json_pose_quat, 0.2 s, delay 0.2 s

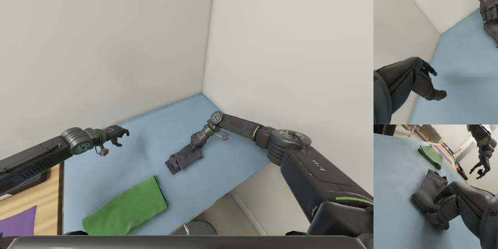R 486 -50 202, -8 15 -99, -45 88 17, 19, tips 13 16 104, 13 59 105, 6 37 63, -8 34 55, -18 33 50. L 477 296 306, 15 -7 -99, -89 42 -17, 28, tips 13 -12 105, 13 -67 105, 5 -36 63, -8 -34 56, -18 -33 50. Base. Head 0 50. Camera 130 1 834, 64 0 -77, 0 -100 0
{"right": {"position": [0.486, -0.050, 0.202], "rotation": [0.021, 0.234, -0.968, -0.082], "gripper": 0.019, "thumb": [0.013, 0.016, 0.104], "index": [0.013, 0.059, 0.105], "middle": [0.006, 0.037, 0.063], "ring": [-0.008, 0.034, 0.055], "little": [-0.018, 0.033, 0.050]}, "left": {"position": [0.477, 0.296, 0.306], "rotation": [0.045, -0.536, 0.840, -0.073], "gripper": 0.028, "thumb": [0.013, -0.012, 0.105], "index": [0.013, -0.067, 0.105], "middle": [0.005, -0.036, 0.063], "ring": [-0.008, -0.034, 0.056], "little": [-0.018, -0.033, 0.050]}, "base": [0.000, 0.000, 0.000], "head": [0.001, 0.874]}

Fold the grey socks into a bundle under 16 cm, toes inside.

{"right": {"position": [0.483, -0.044, 0.200], "rotation": [0.021, 0.235, -0.968, -0.084], "gripper": 0.011, "thumb": [0.013, 0.021, 0.104], "index": [0.013, 0.053, 0.105], "ring": [-0.008, 0.034, 0.054], "little": [-0.018, 0.033, 0.049]}, "left": {"position": [0.477, 0.296, 0.305], "thumb": [0.013, -0.011, 0.104], "middle": [0.006, -0.036, 0.063], "ring": [-0.008, -0.034, 0.055], "little": [-0.018, -0.033, 0.049]}}
